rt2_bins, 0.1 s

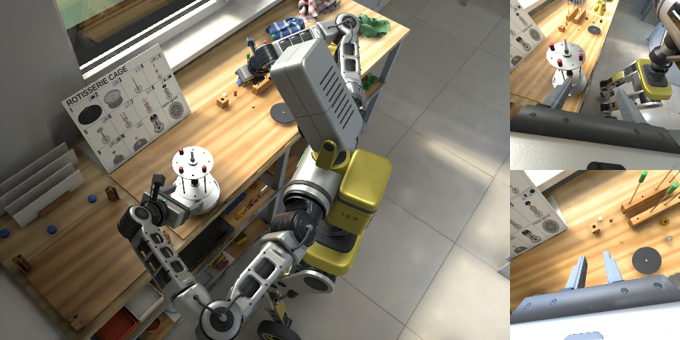R 433 -305 255, 43 -24 -87, -49 -87 0, 30. L 352 237 312, -10 -81 -57, -99 13 0, 80. Base. Camera -8 722 1276, 19 -55 -81, -91 -42 7

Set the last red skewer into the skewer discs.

0 131 110 126 128 128 117 184 128 128 128 128 128 128 70 128 128 128
